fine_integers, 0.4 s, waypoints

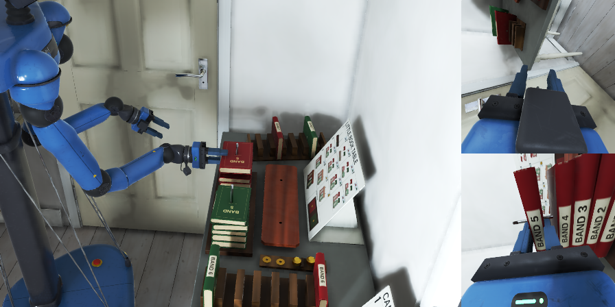R 645 -4 161, 96 -27 0, 0 -1 -100, 26. L 431 228 158, 81 0 -58, -58 0 -81, 43. Base. Camera 355 -1482 1209, 17 81 -57, 98 -20 2
64501,-398,16058,-10701,14047,-14124,2576,43098,22838,15788,-16504,16503,-8520,4252,0,0,0

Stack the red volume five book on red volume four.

64328,-476,16078,-10669,14058,-14182,4076,43039,22816,15822,-16497,16499,-8524,4252,-2,-3,-1
